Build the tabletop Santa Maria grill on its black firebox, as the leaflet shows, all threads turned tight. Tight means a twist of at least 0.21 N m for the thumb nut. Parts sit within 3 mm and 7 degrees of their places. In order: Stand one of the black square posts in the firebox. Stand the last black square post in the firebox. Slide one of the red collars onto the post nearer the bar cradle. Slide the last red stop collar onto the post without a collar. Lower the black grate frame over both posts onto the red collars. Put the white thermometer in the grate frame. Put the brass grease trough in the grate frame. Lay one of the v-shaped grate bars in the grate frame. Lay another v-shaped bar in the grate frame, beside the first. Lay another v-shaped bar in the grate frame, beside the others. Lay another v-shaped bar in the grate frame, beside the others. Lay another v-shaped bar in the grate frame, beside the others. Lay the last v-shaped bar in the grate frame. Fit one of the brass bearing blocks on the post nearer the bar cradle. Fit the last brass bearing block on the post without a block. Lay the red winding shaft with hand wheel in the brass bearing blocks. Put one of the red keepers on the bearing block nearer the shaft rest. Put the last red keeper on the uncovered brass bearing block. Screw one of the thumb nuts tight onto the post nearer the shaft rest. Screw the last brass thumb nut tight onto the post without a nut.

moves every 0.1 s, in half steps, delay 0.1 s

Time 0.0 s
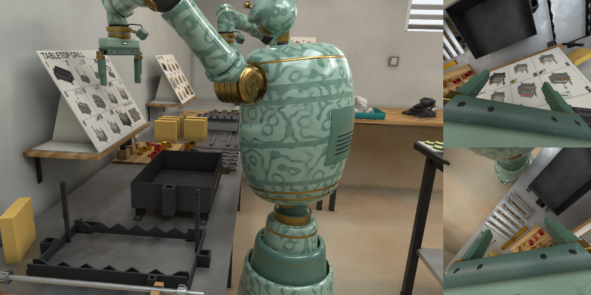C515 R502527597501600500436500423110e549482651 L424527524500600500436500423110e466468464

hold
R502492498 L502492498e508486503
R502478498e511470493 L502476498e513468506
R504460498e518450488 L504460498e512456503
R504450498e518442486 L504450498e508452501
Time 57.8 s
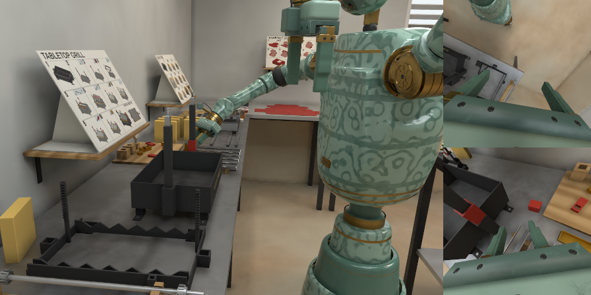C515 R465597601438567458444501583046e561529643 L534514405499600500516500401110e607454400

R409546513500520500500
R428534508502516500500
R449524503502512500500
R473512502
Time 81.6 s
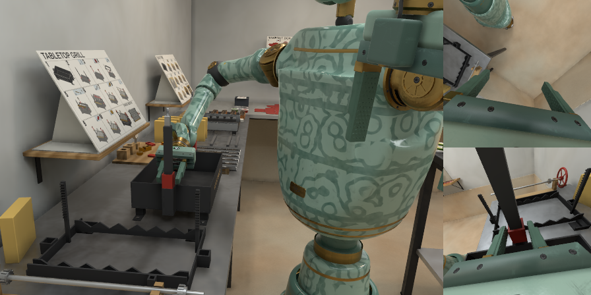C515 R466586482491536407400500509042e497521581 L543526331493599511527512404110e617470345

L526584501515532511500
L512592517515540511500
L495596535516548514500e506614468
L478598552516554518500e494624471
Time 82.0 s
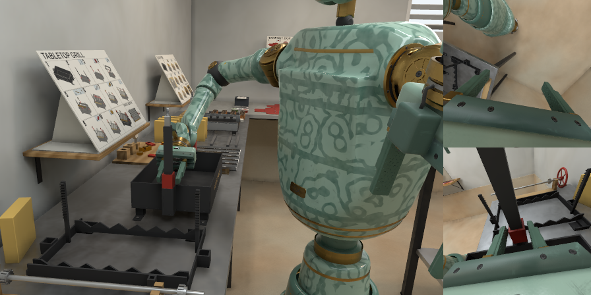C515 R466586482491536407400500509042e497521581 L545545334489596525497524403110e622492338

L461594570514560522500
L444586588511568523500e450626479
L431576607510576527500e430624485
L418558619505584531500e409610493
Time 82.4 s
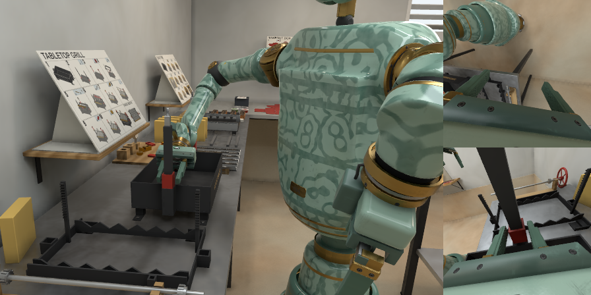C515 R466586482491536407400500509042e497520581 L534564352489591539448528420110e612519333

L416546629499590535500e395596502
L416532633491596538500e380580511
L421518633486598540500e374562519
L425506633482600543500e368544527
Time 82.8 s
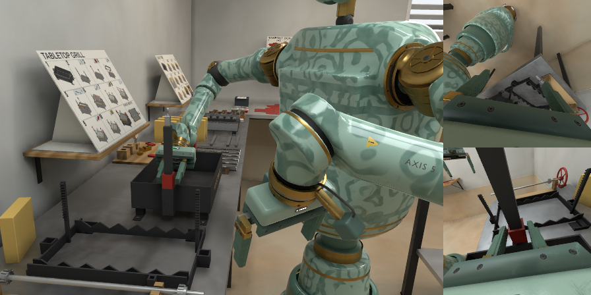C515 R466586482491536407400500509042e497520581 L517572380494591541404505473110e587536335

L433494630477600545500e367526535
L440486624473600545500e370512543
L449482615469596543500e375498550
L456478605465592541500e386486555
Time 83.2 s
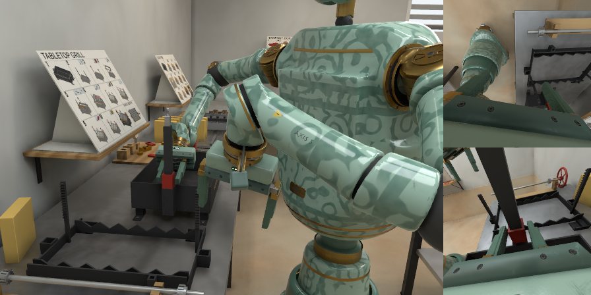C515 R466586482491536407400500509042e497521581 L504570407490596528415478547110e559539344

L463474598465586541500e399478557
L470472589464580539500e410472557
L476474579466572535500e421470556
L483474569468564531500e436468552
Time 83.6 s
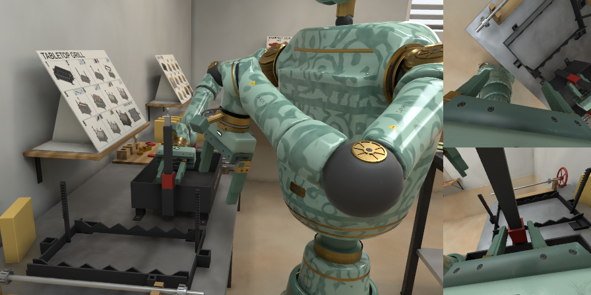C515 R466586482491536407400500509042e497521581 L497565426475596512464479591110e539533357

L489476561469556528500e447470548
L492480551474546523500e458474542
L494484541480536519500e469480534
L497488530485526513500e477484525
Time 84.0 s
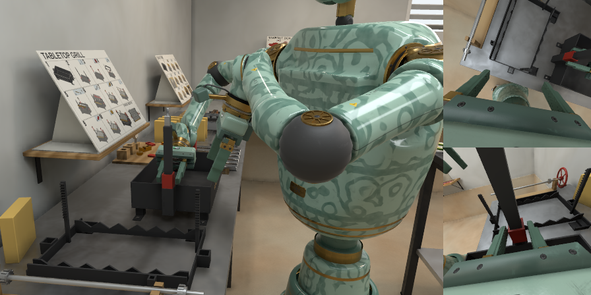C515 R466586482491536407400500509042e497520581 L495560438461592505501495600110e529527366

L501492518490518508500e486490516
L500494509
L501498503499502502500
hold
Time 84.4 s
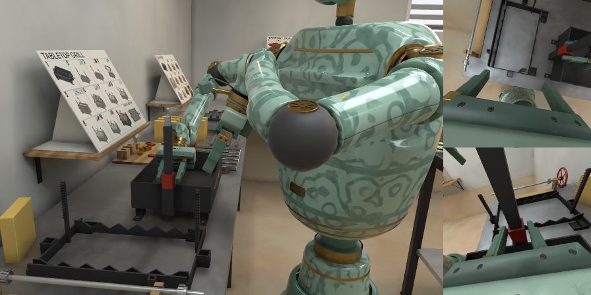C515 R466586482491536407400500509042e497520581 L495559440458591504510500600110e527526369

hold
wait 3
L501498498
hold
hold
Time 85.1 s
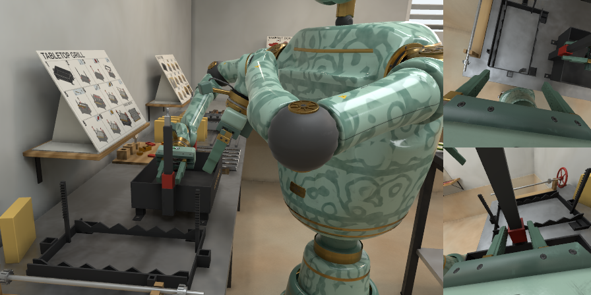C515 R466586482491536407400500509042e497520581 L495559440458591504510500600110e527526368

hold
R502490523 L493498506500500500460
R504480548 L485500513500500500460
R498468565 L476522520500500500460
R485460566 L469548523500500500474
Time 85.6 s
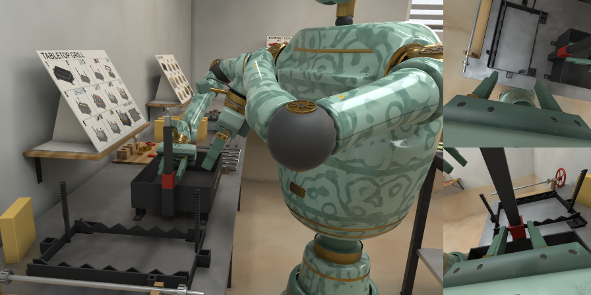C515 R466584489491536407400500509042e502516585 L492560442458591504510500600070e526528371

R459448550505500498500 L469560519
R436442528512500497503 L475556515
R429446491521498497500 L482544509
R430456461530498496500 L490530507
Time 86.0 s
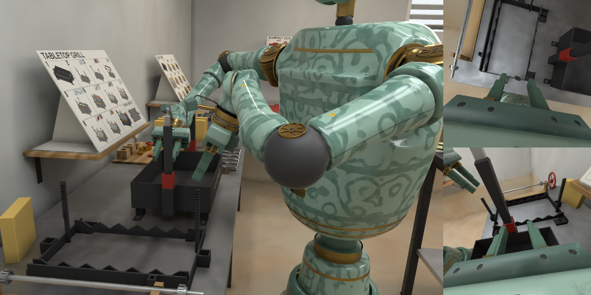C515 R457573498492542410400500509045e505511587 L486571445459591504509500600044e527537375

R438468434535500496500 L495516502
R444478421536502499500
R449484415536502499500
R452484414537504497500
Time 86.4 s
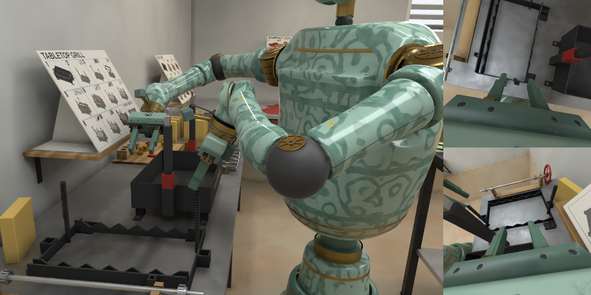C515 R444568484494563422400500508045e490516577 L485574446458591504509500600044e528539376

R454486415537504497500
R453486416536502499500e416484395
R451490420537500497500e422474382
R443496427537500497500e433470374
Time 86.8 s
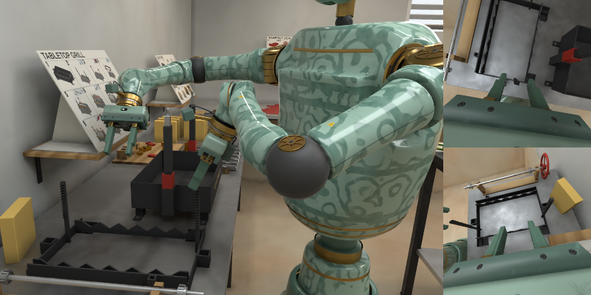C515 R433565466495580441400500509045e473514555 L485574446458591504509500600044e528539376

R432512438537502497500
R423526453536502499500
R419534469536500499500
R424536483531500499500
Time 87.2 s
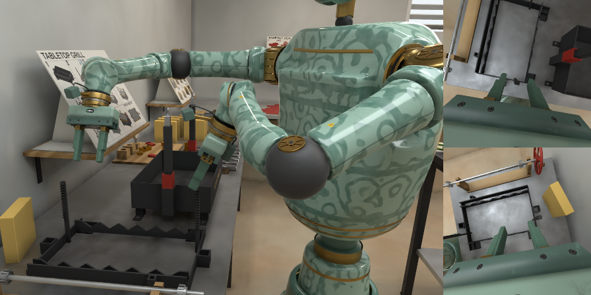C515 R418568454497593463400500510045e464510526 L485574446458591504509500600044e528539376

R441530490524500500500
R460522497518500499500
R479512501
R495506502504500502500
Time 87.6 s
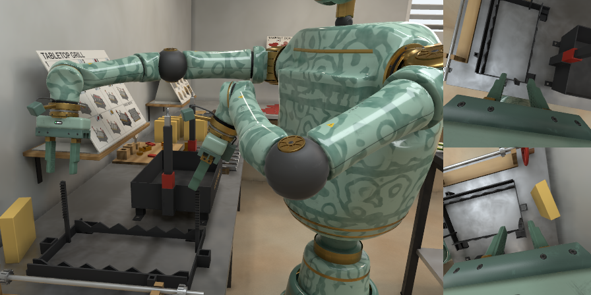C515 R406574452498598479401501510045e464511507 L485574446458591504509500600044e528539376

hold
hold
R500500500
hold
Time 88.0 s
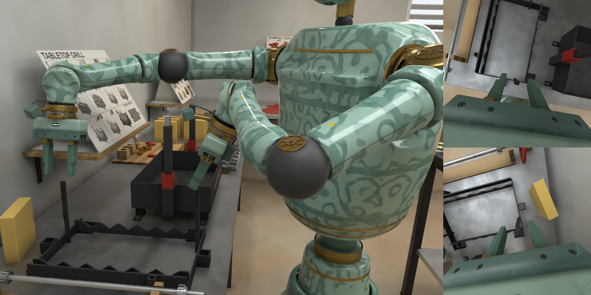C515 R406574452498598480401500510045e464511507 L485574446458591504509500600044e528539376

hold
R502514505 L500518509503500499500e507522508
R505530509503498499500 L500536513e514536513
R504538506 L501550512
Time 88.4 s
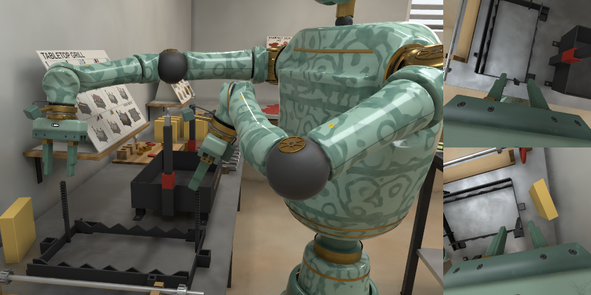C515 R406577453498598480400500510045e464513507 L485577447459591505509499600044e529543377

R503540503 L500552504
R502542501 L503550499
R500540500 L501542498
R500536500 L500524500
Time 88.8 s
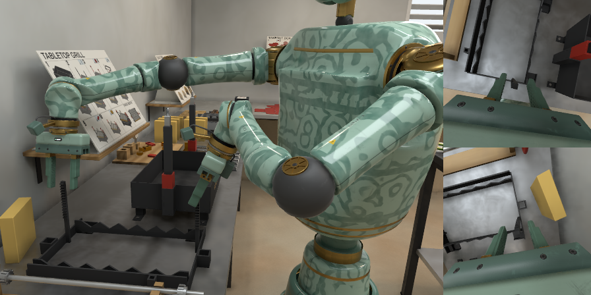C515 R406585454498598481400500509045e465518505 L485588448459591505509499600044e533549378

R500530500 L502510501
R502516501
R502504501
hold
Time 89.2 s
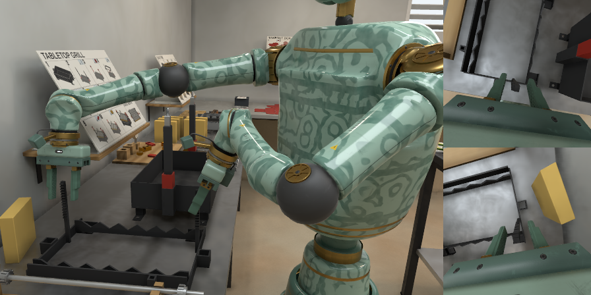C515 R406591454498598481400500509045e466520504 L485590448458591505509499600044e533550378

R500498500500500500460 L500498500500500500460
R500498500500500500460 L500498500500500500460
R503500499500500500460 L500498500500500500465
R502500501500500500485
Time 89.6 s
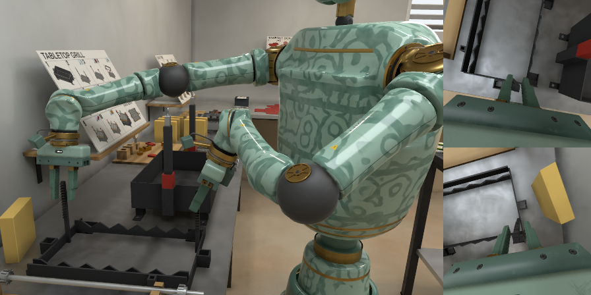C515 R406591454499598481400500509009e466520503 L485590448458591505509499600007e533550378

hold
hold
hold
hold
R502474501 L503474499
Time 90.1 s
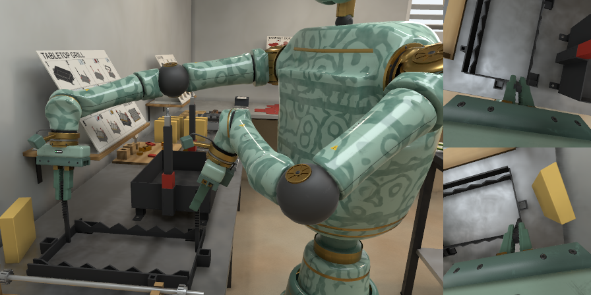C515 R406591454499598481400501509009e466520503 L485590448458591505509499600007e533550378

R506450501499502502500 L506448496500502500500
R520422500498510504500 L519424478499510502500
R539408501498516504500 L537416458497518503500e503454446
R552402502497520503500 L545410446497522503500e512448435
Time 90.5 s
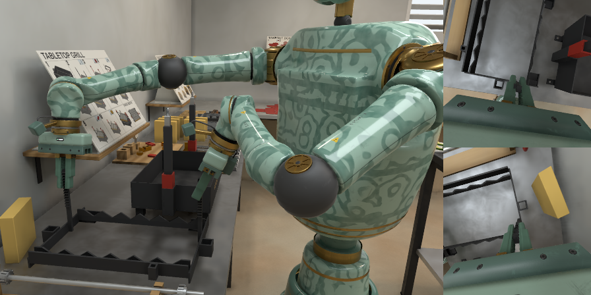C515 R410578454498598482401501516009e464512513 L489578443460591509515497599007e533543371

R554404503497522501500 L547404442497522501500e518442433
R556406504497522501500 L542402442497524501500e520434432
R553404505499522502500 L539404445497524503500
R552400507498522504500 L533400447497524503500
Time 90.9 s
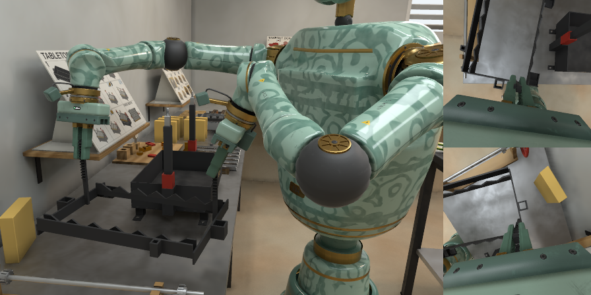C515 R422560455495598482405501532009e464500524 L497559431462591516531496595007e538531357

R548396507498522504500 L528398449496524505500
R544394509497522503500 L520396452496524505500
R539390516498524504500 L509392456496524505500
R523390526499524502500 L491390467496524505500
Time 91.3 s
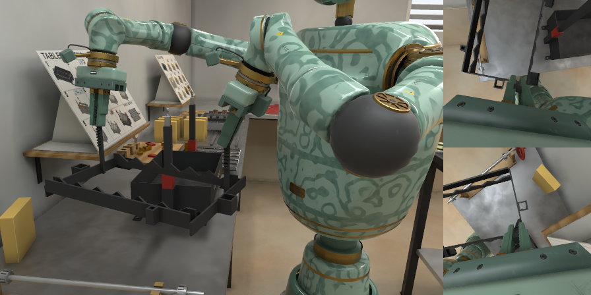C515 R431539457492598483412501547009e467489531 L501539421466591522547496588007e544517347

R506390536499524502500 L470390479497524505500e492448503
R496392542497524503500 L455392488497524507500e480450515
R492390545497524503500 L451392491497526507500
R498390543497524503500 L453390492497526507500
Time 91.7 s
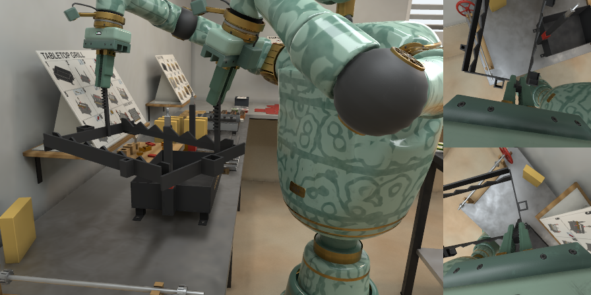C515 R430518465489598486422500562009e471479535 L493517417471592528562496579007e541505349

R506392536498524504500 L460392490498524508500
R530406525497522503500 L485406484498522508500
R553422514497520501500 L510422478498520508500
R560450504499514502500 L525448479499516506500
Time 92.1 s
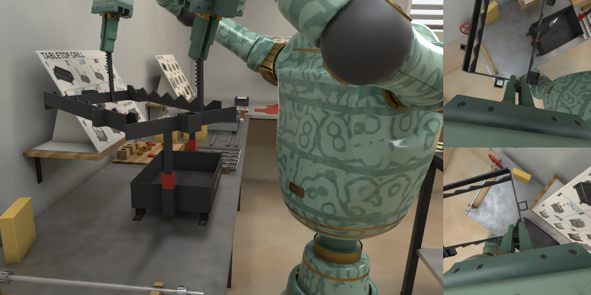C515 R434500472486598488433500574009e477470537 L489500414475592532574496567007e540493352

R552474498499510502500 L527472484501510507500
R530490496 L517486492499506506500
hold
L501490503
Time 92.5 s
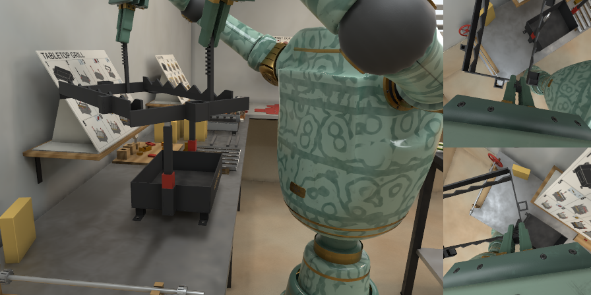C515 R440498471486598488436500577009e478468539 L493497411477591533577497564007e542492351

hold
hold
B500500494
R505492498 B500500484
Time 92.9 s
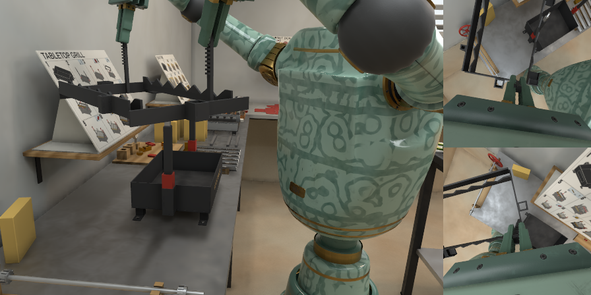C515 R441498472485598488437500578009e478468540 L492497411477591533577497563007e542492351

B500500472
B500500461
B500499451
B500499441
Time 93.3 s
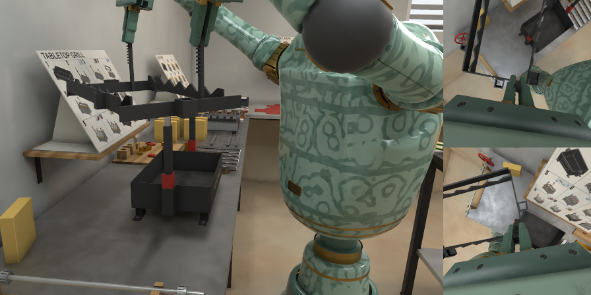C515 R442498487484598490446500584009e486468551 L486497421480591536584497555007e529492356

B500499434
L503490503500500506500 B500499427
B499499422
L504490503 B499499420
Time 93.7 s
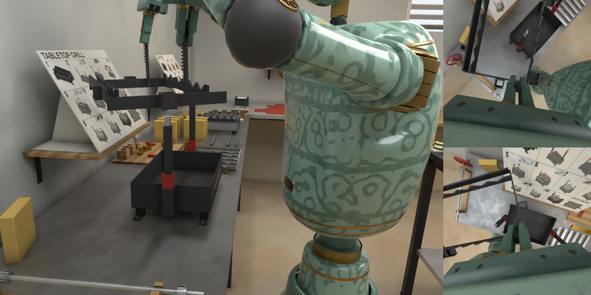C515 R448498516482598493464500593009e505468569 L478497443488591539593497536007e506492369

B500499419
B500499421
B500499423
B500499429
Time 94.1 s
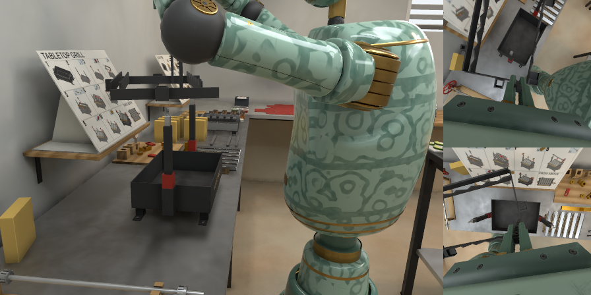C515 R463498547481598498487500599009e530468584 L475497468498591541599497514007e485492390

B500499435
B500499443
B500500452
B500500463
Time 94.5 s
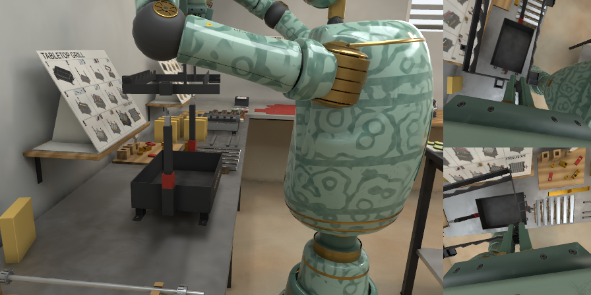C515 R477498566481598501504500600009e550468591 L476497486504591540600497497007e473492408

B500499473
B500499486
hold
hold
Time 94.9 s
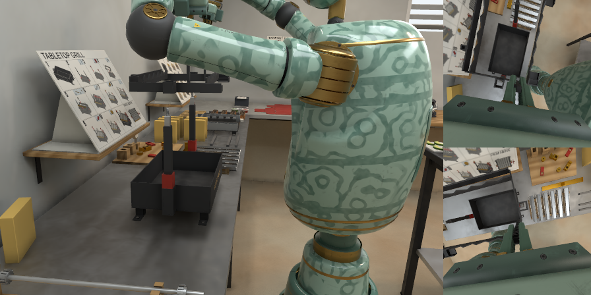C515 R483498572481598502509500600009e557468593 L477497492506591540600497491007e470492414

hold
R504504494501500504500 L504506501505502507500 B500500500
R508516497 L505520502
R508522497501500504500 L505526502505502507500
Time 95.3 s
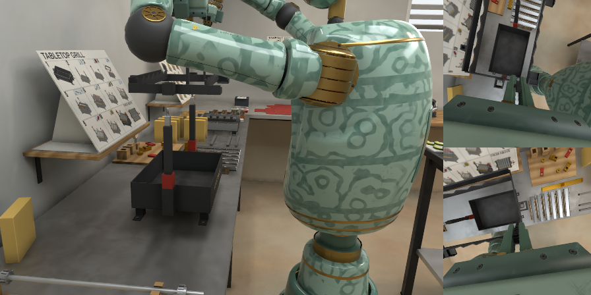C515 R483500571480598503509499600009e558470595 L477500492505591541600498491007e469495413

R504518494 L504520501
R504508492 L504510499
hold
R504492494501500502500
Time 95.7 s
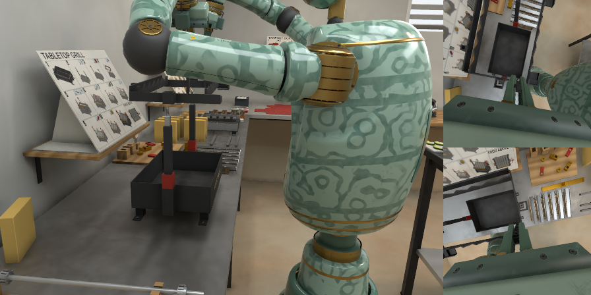C515 R483504571479598503510499600009e558472596 L477504492505591542600498491007e469499413

hold
hold
R500498494499500503500 L502492499500500506500
R500506494497500503500 L499494498498502507500
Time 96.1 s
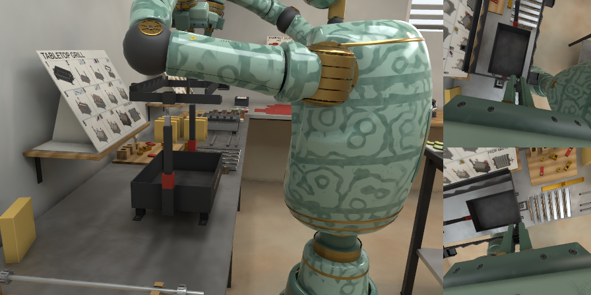C515 R483504571479598503510499600009e558472596 L477504492505591541600499491007e469499413

R501520496497500503500 L500510500
R502534495 L503530501
R502544495 L504544501
R502546495 L504544499
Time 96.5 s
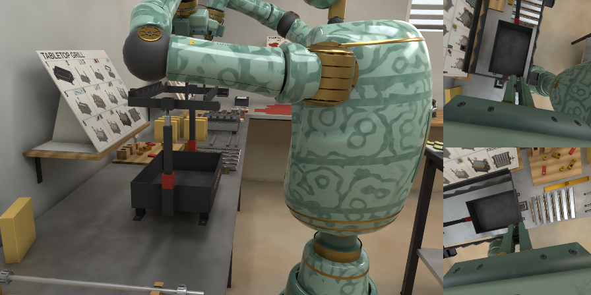C515 R483512571478597502510501599009e559477599 L477511492504591541600500491007e468504412

R502538495 L504536499
R502530495 L504528499
R501522496 L504520499
R502516495 L504516499
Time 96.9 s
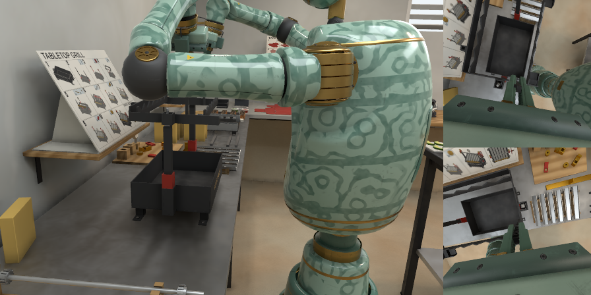C515 R483521571478598501510501600009e559482601 L477520492504591541600500491007e468511411

R502506495
L503496501
hold
hold
R501518496 L502518499
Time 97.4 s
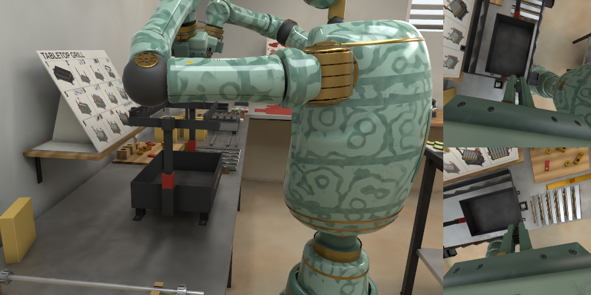C515 R483523571478598501510501599009e559482601 L477521492505591541600499491007e468512411

R501546496 L502546499
R503566497 L504564501
R503568497 L504566501
R503568497 L504568499e515572501
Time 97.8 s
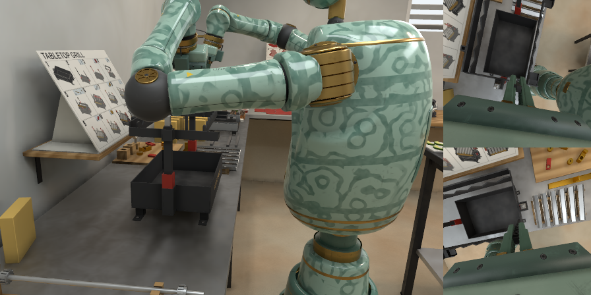C515 R483534571477597501510501599009e559489604 L477533492504591541600500491007e470524409

R503566497 L504566499e519570500
R503560497 L502560499e518558496
R503550497 L502548499e515544495
R503538497 L502536499e513532500
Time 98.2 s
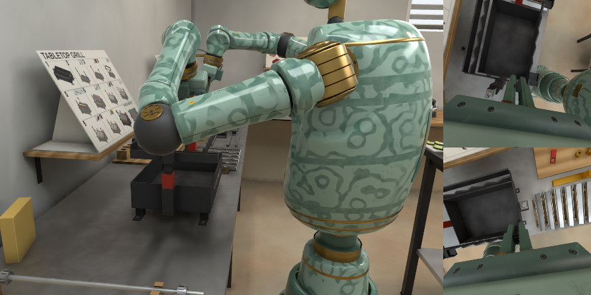C515 R483549571477597501510501599009e559496605 L477548492504591541600500491007e474538408

R503524497 L504522499e510522498
R503508497 L504508499500502506500e506510498
hold
R499506498499502498500
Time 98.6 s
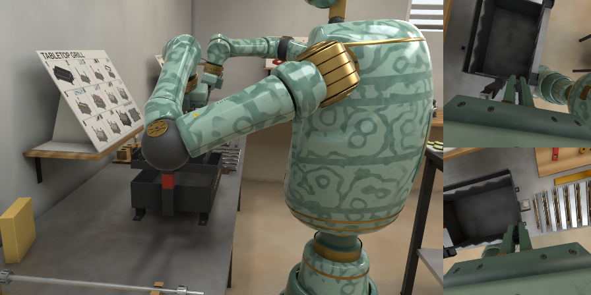C515 R484553571476597502510500600009e559497605 L477552491503591542600501491007e476541408

R499506498
hold
R499510498499500498519 L501504502499502503521
R499504498 L501502502
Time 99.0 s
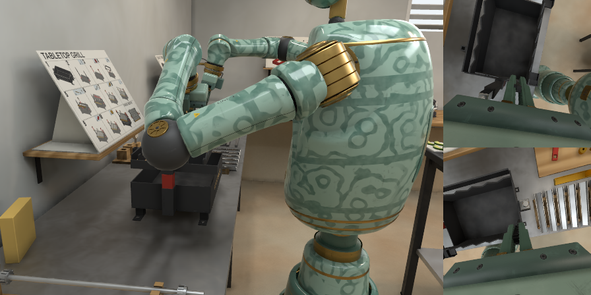C515 R484553571476597502510500600010e559497605 L477552491503591542600501491007e476541408

R500494500 L499498503
L500492500
R502494499
hold
